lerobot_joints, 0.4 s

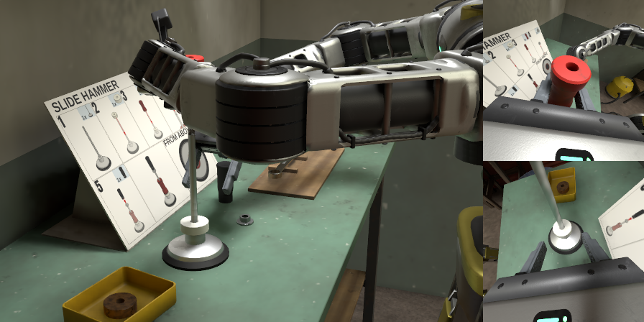R joints 73 44 -89 92 -66 43 -53, 493 -66 114, 11 74 -67, 99 -15 0, 69. L joints 91 38 -92 92 -32 37 -63, 500 -22 301, 7 -93 -35, -100 -8 0, 39. Torso joints 475. Base. Camera 176 963 546, 22 -91 -34, -97 -24 -1
{"right_j1.pos": 72.7, "right_j2.pos": 44.4, "right_j3.pos": -89.0, "right_j4.pos": 91.5, "right_j5.pos": -65.7, "right_j6.pos": 42.6, "right_j7.pos": -52.7, "right_grip.pos": 63, "left_j1.pos": 91.0, "left_j2.pos": 38.4, "left_j3.pos": -92.1, "left_j4.pos": 91.6, "left_j5.pos": -32.3, "left_j6.pos": 36.7, "left_j7.pos": -63.3, "left_grip.pos": 36, "t1.pos": 475.3, "forward.pos": 0.0, "left.pos": 0.0, "turn_left.pos": 0.0}

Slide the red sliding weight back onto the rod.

{"right_j1.pos": 84.4, "right_j2.pos": 46.6, "right_j3.pos": -102.6, "right_j4.pos": 104.9, "right_j5.pos": -96.7, "right_j6.pos": 39.2, "right_j7.pos": -2.4, "right_grip.pos": 37, "left_j1.pos": 90.4, "left_j2.pos": 38.4, "left_j3.pos": -94.0, "left_j4.pos": 91.5, "left_j5.pos": -30.2, "left_j6.pos": 35.6, "left_j7.pos": -66.6, "left_grip.pos": 24, "t1.pos": 476.9, "forward.pos": 0.0, "left.pos": 0.0, "turn_left.pos": 0.0}
